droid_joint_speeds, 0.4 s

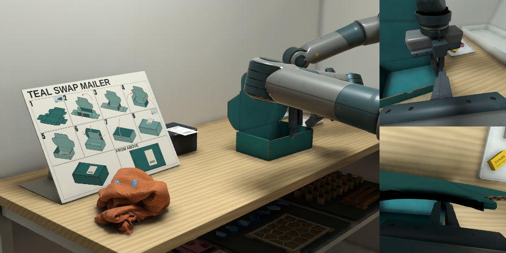R joints 115 28 -124 91 -69 74 -118, 653 -201 30, -1 -8 -100, -15 -99 8, 12. L joints 98 5 -98 116 -141 75 -74, 595 -187 85, 68 -42 -60, -38 -90 20, 0. Torso joints 529. Base. Camera -262 1480 554, 61 -75 -26, -77 -63 1

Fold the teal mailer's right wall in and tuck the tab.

[-0.05, 0.00, 0.00, -0.03, -0.02, -0.03, -0.01, 0.93, -0.05, 0.00, -0.04, -0.03, -0.05, -0.02, 0.01, 1.00, -0.002, 0.000, 0.000, 0.000]
